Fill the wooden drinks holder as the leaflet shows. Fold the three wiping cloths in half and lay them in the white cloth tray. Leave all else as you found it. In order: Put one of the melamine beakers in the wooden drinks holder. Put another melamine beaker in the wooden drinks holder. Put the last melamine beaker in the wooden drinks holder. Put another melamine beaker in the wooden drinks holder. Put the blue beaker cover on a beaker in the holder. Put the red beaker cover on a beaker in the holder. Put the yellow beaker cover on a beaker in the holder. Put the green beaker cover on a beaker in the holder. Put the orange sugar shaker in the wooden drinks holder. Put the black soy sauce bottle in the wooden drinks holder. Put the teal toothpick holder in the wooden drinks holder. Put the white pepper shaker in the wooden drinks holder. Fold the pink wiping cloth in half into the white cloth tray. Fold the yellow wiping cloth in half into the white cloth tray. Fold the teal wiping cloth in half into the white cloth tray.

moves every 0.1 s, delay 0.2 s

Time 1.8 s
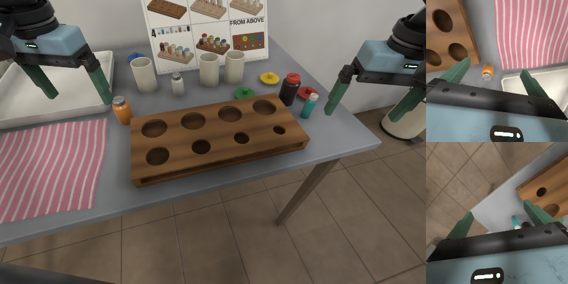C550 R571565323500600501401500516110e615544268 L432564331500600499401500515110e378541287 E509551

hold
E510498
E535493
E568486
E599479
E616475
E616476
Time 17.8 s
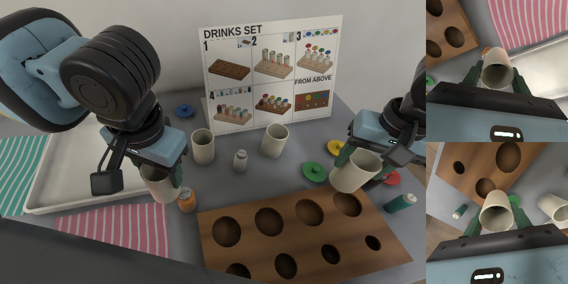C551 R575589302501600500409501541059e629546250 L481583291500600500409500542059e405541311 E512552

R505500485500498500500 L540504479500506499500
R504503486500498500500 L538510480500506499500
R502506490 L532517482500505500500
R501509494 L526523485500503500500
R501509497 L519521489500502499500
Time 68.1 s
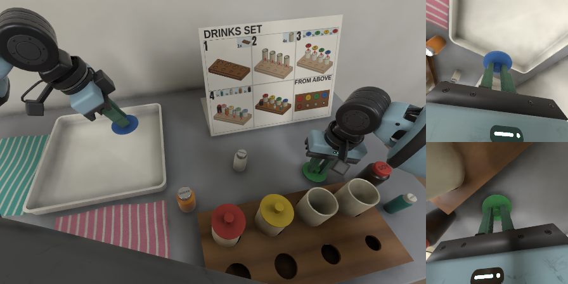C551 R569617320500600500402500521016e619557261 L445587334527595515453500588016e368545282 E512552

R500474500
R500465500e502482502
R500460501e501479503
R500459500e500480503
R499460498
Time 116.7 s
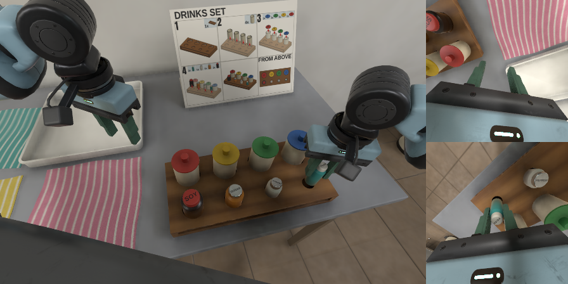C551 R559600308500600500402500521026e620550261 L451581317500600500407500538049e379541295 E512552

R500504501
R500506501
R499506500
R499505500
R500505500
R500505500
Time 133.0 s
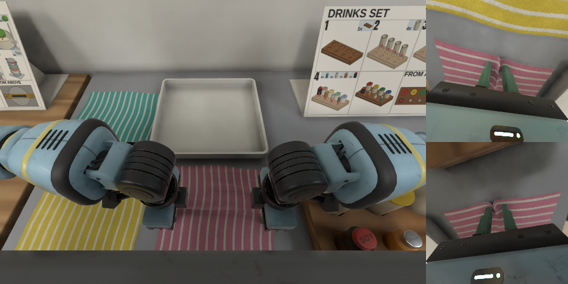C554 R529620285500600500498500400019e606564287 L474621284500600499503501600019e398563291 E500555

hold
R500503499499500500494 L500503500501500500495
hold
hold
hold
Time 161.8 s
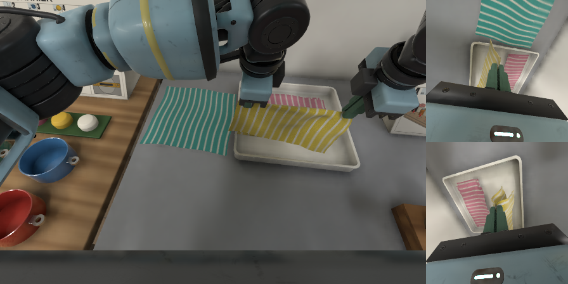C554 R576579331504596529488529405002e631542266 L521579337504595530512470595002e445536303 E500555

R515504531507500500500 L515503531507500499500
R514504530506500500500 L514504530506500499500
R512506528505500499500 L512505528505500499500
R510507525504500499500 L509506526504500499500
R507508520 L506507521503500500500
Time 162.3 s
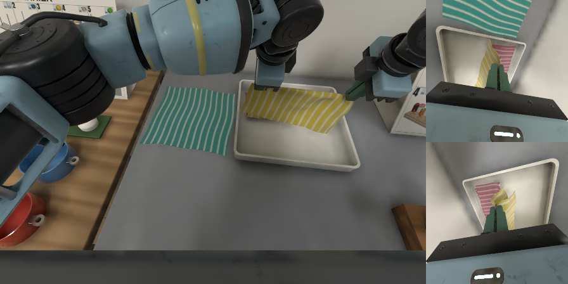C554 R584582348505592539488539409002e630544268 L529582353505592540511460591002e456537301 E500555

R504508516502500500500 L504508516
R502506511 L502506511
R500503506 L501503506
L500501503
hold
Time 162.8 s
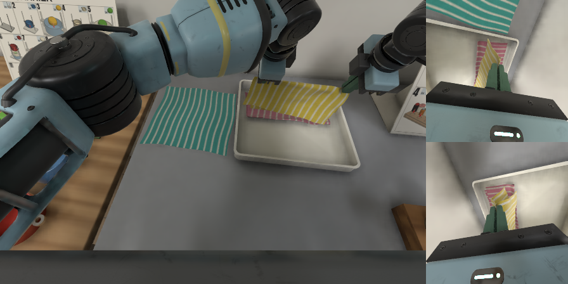C554 R586585355505591541488542410002e628546271 L531585361505591542511458590002e463539299 E500555

R500500500
hold
hold
hold
hold
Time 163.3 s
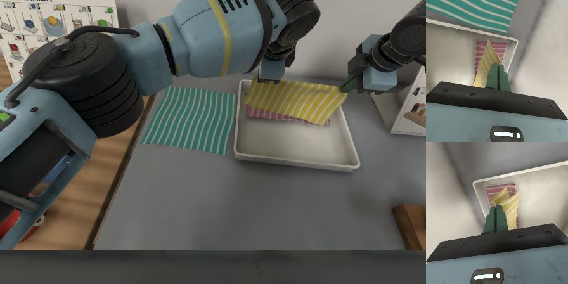C554 R586585356506591541488542410002e628546271 L531585362505591542511458590002e463539299 E500555

hold
hold
hold
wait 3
R501500503502500500500 L501501502503500499500
R502501505505500499500 L502502504505501499500e497499502
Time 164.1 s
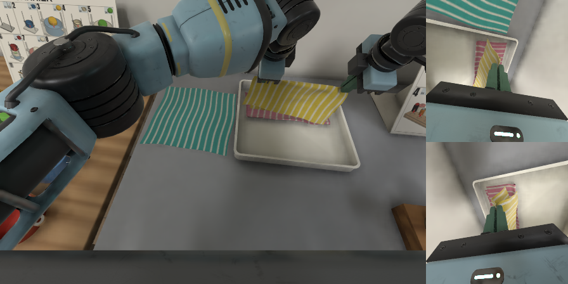C554 R586585356506591541488542410002e628546271 L531585362505591542511458590002e463539299 E500555

R502503506508500499500 L503505506507501499500e495500501
R502506506508500499500 L504506505508500499500
R502509501506500500500 L503510500506500499500
R501512495 L501512495
R500513490 L499513490
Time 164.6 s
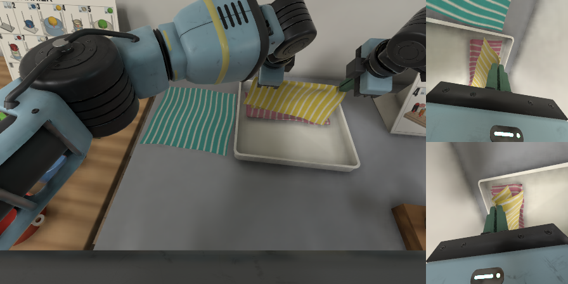C554 R587588358507585552489552416002e630548268 L533589363507585552511447584002e461540300 E500555

R499512487499499500500 L499513487499500500500
R498513485498500500500 L499513485498500500500
R498513484498500500500 L498513484498500500500
R498513484498500500500 L498514484498500501500
R498512484498500501500e505499492 L498514485498500501500
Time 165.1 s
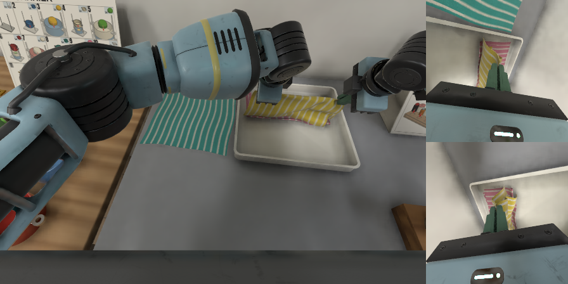C554 R587595351506586550489551414002e632550264 L532595356507586551511449585002e457544301 E500555

R498512484498500500500 L499513484498500500500
R499512484498500500500 L498513484497500500500
R499513483498500500500 L498513484
R498513484498500501500 L498513485498500500500e496503501
R498514484498500500500 L498513485498500500500
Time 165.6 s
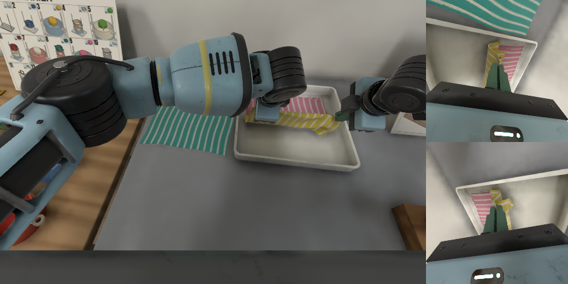C554 R586601342506588547489548413002e635551259 L531603347506588547511452587002e454548301 E500555

R498513484498500500500 L498513485
R498513484498500500500 L498514484498500501500
R498513485 L498514484498500501500
R498513485498500501500 L498513485498500500500
R498513484 L498513485
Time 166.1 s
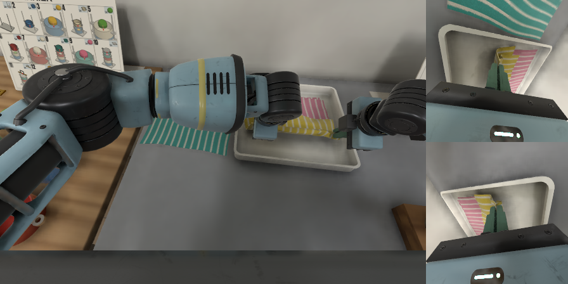C554 R585609333506589544489545411002e636552256 L530610339506589544512455589002e452551301 E500555

R498513485499500500500 L498513485499500500500
R499512486498500500500 L499512486498500500500
R499508489 L499509490
R499506493 L499506493
R499503497 L499503497
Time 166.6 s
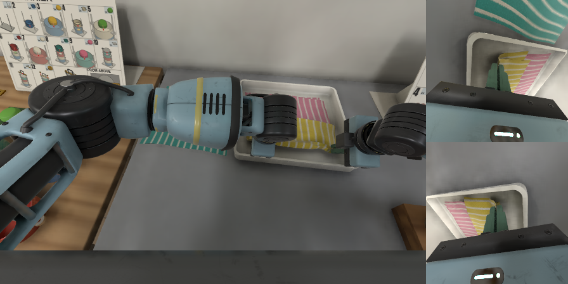C554 R584615326505591542489542410002e638553252 L529616331506591542511458590002e450555301 E500555

hold
hold
hold
R500500498 L500500498
R500500496 L500500496500500501500
R499500494 L500500495
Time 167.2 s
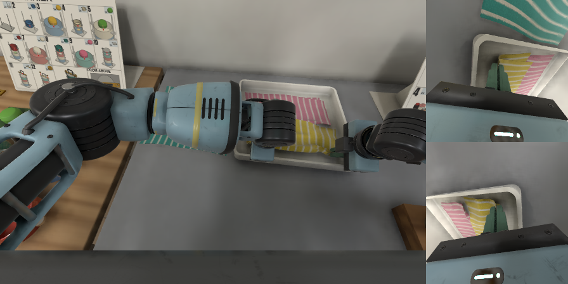C554 R584616325505591542489542410002e638553252 L529617330506591542511458590002e450555301 E500555

R499501495 L500500495
R500501497 L500500496
hold
hold
hold
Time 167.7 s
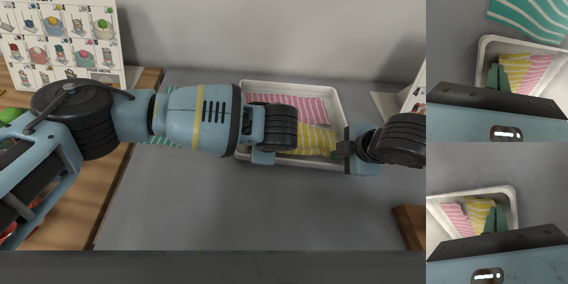C554 R583616323505591542489542410002e638553251 L529617328505591542512458590002e450555301 E500555

R500500500500500500514 L500500500500500500514
R500499500 L500499500
hold
R500499500
L500499500
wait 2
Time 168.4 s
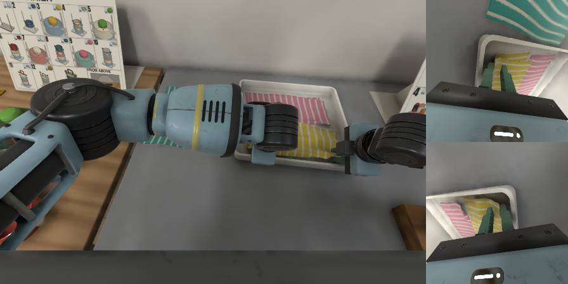C554 R583616323505591542489542410016e638553251 L529616328505591542512458590016e450555301 E500555

hold
R500497499501500499500 L500498500
R500494498 L499495498
R500491496500500500500 L499491496
R499488495 L499488495
R499485494 L499486495e498490502
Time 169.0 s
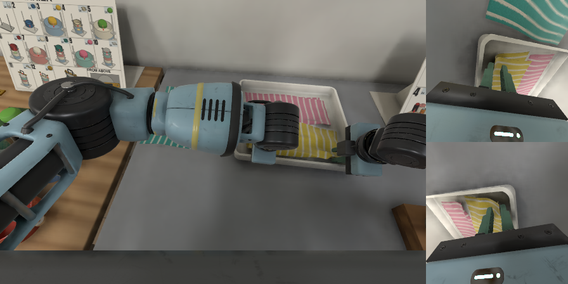C554 R583614322506590542489543410016e639552250 L529615327505591542512458590016e450554301 E500555

R499485494500500500503 L499485494500500499503e498489502
R496485496499500500500 L496485495499500500500
R490486498498500500504 L491486498498500500504
R481487502497500500500 L481488503496500500500
R473488506495500500505e486501531 L472489507495500501505
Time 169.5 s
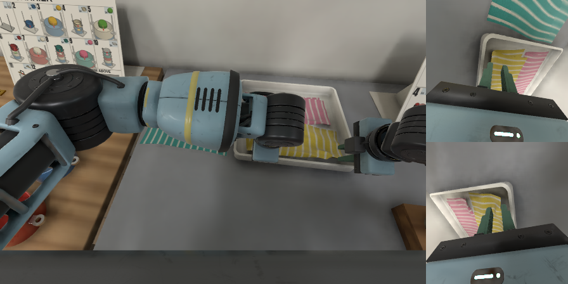C554 R581605319505591541489542410023e639550250 L526606325506591541512459590023e447549302 E500555

R467488510493500501500e480500539 L467489509493500501500
R464489510493500501505e477500540 L465489510492500501505
R464490510493500501500e473502539 L463489510493500501500
R464489510493500501505e471501537 L463489510493500501505
R464489510493500501500 L463489510493499501500
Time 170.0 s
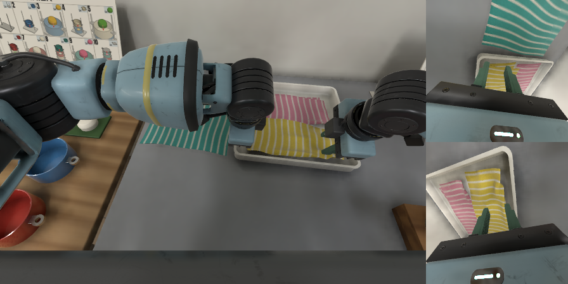C554 R565599323504595532488532406033e628551269 L511600329504595531512469594033e430546303 E500555

R464489511493500501504 L464489510493499501504
R465489510493500501500 L465489510493500501500
R468490509493500500500 L468490510493500501500
R476493506495500500500 L476493507495500501500
R484495504 L485495504497500501500
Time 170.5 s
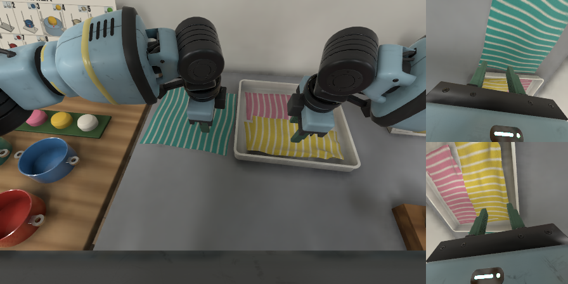C554 R546593329503598518488518402042e611550286 L491594334503598518512482598042e416543301 E500555

R493498502499500501500 L494497502
L498499500
hold
R500500500
B500499499
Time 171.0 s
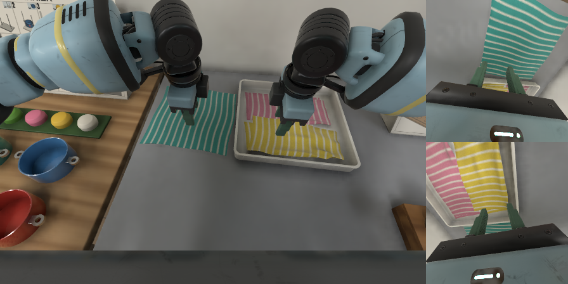C554 R540592330502599514488514402042e607550289 L485592336502599514512486598042e413543300 E500555

B501495493
B502487482
B503479471
B503475465
B503476466
B502481474
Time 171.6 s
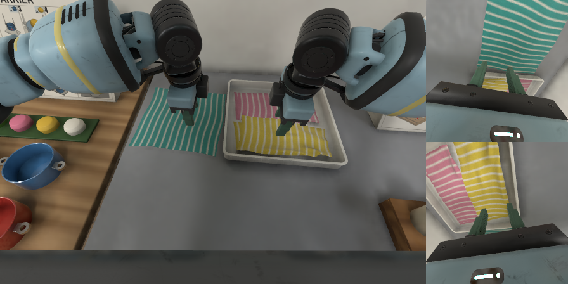C554 R540592330502599514488514402042e610550288 L485593336502599514512486598042e416543302 E500555

B501490486
hold
hold
hold
hold
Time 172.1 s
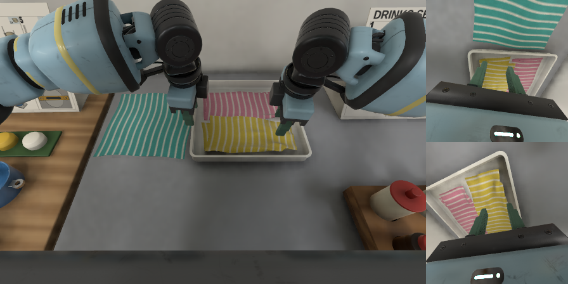C554 R540592330502599514488514402042e607550289 L485593336502599514512486598042e413543300 E500555

hold
hold
hold
R505503504499499500500 L504503502499499500500
R511507508497499500497 L510506505497499500497
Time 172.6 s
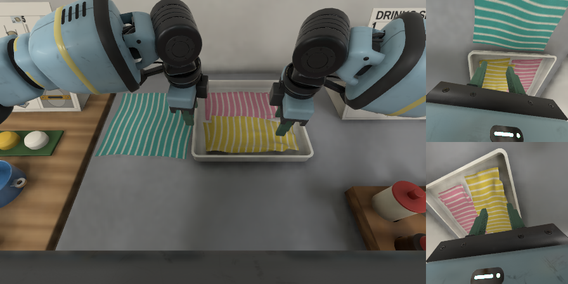C554 R540592330502599514488514402042e607550289 L485593336502599514512486598042e413543300 E500555

R520512514495498501500 L517511510495498501500
R526516520494497501500 L523516514494496501496
R529519522494496501500 L526520514494496501500
R528523521494496501497 L525523514494497500500
R521528518495498500500 L518528513496498500500
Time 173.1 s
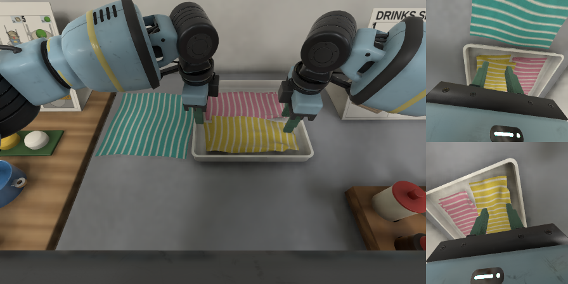C554 R551599338500600505493505400039e610552287 L495600341500600505507495600037e427546303 E500555

R513531514 L512531511498498500500
R506527508 L506526508
R503518504500499500500 L503518505
R501509502 L501509502
hold
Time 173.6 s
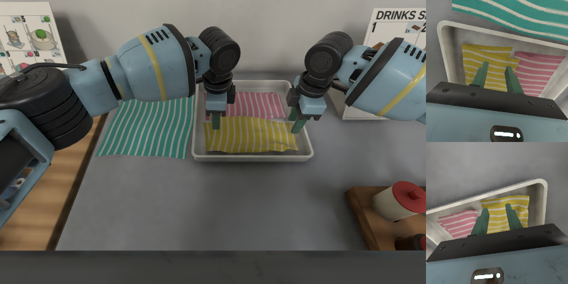C554 R558613345500600500495500400036e608558287 L501613346500600500505500600037e439553302 E500555

hold
L500500500
hold
L500504500
L500508500
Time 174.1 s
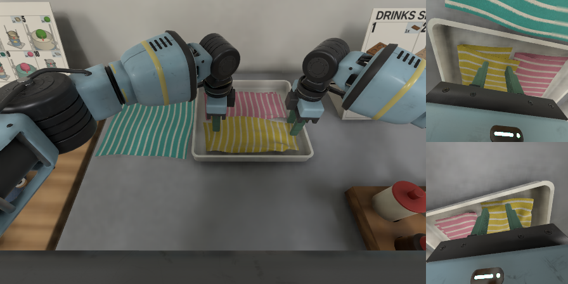C554 R558613345500600500495500400036e608558287 L501614346500600500505500600037e439554302 E500555

L500509500
L501508500500501500500
L500505500
hold
hold
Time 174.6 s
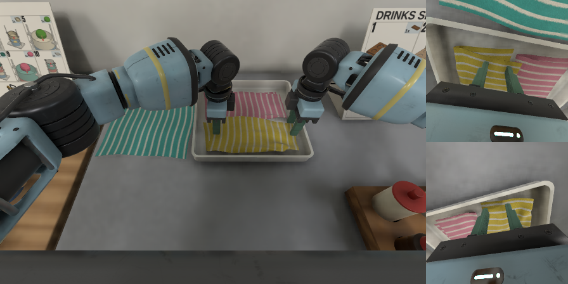C554 R558613345500600500495500400036e608558287 L501618346500600500505500600037e439556302 E500555

hold
L500501500
L500502500
L500503500
L500503500
L500503500
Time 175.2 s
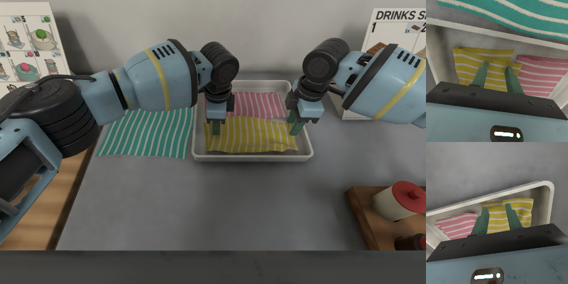C554 R558613345500600500495500400036e608558287 L501619346500600500505500600037e439556302 E500555

L500502500
L500502500
L500503500500500500497
hold
hold
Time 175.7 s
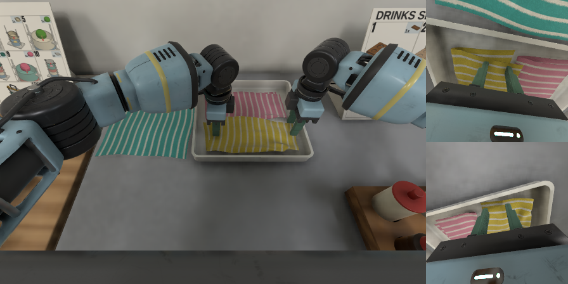C554 R558613345500600500495500400036e608558287 L501620346500600500505500600034e439557302 E500555

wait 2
L500502501500500500496
hold
L500502500
hold
L500503500500500500495
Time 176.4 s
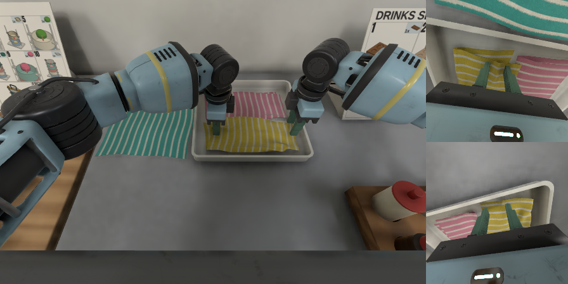C554 R558613345500600500495500400036e608558287 L501620346500600500505500600030e440557302 E500555

hold
hold
hold
L500502500500500500495
hold
hold
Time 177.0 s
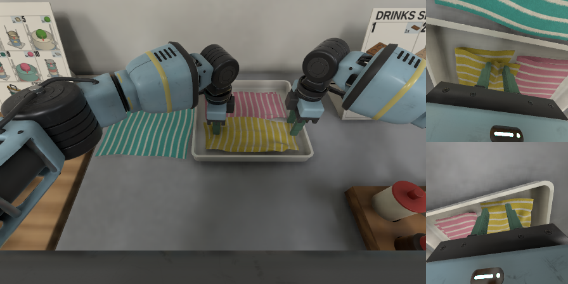C554 R558613345500600500495500400036e608558287 L501620346500600500505500600021e440557302 E500555

L500503500
L500503500500500500496
hold
L500502500
hold
L500503500500500500495
hold
